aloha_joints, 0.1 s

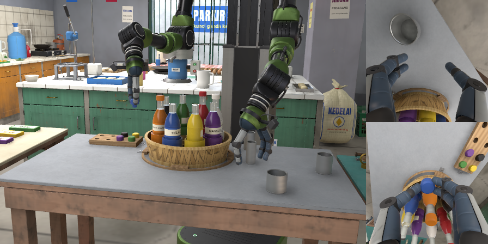R joints -1 8 91 28 -70 133, 565 -166 979, 0 0 -100, -71 -70 0, 19, tips 0 -19 144, 12 18 146, -12 17 146. L joints 13 17 58 34 -47 123, 597 290 857, 0 0 -100, 89 -45 0, 76, tips 0 47 146, 12 -46 147, -12 -46 147. Torso joints 816. Base. Camera 1627 663 1210, -84 -50 -23, -51 86 1
[0.219, 0.288, 1.015, 0.590, -0.818, 2.154, 0.60, 0.000, 0.047, 0.146, 0.012, -0.046, 0.147, -0.012, -0.046, 0.147, -0.013, 0.133, 1.584, 0.493, -1.213, 2.315, 0.15, 0.000, -0.019, 0.144, 0.012, 0.018, 0.146, -0.012, 0.017, 0.146, 0.816, 0.000, 0.000, 0.000]

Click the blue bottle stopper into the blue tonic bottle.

[0.219, 0.288, 1.016, 0.591, -0.818, 2.154, 0.60, 0.000, 0.047, 0.146, 0.012, -0.046, 0.146, -0.012, -0.047, 0.147, -0.136, 0.130, 1.692, 0.470, -1.283, 2.398, 0.04, 0.000, 0.009, 0.129, 0.012, -0.006, 0.136, -0.012, -0.006, 0.136, 0.816, 0.000, 0.000, 0.000]
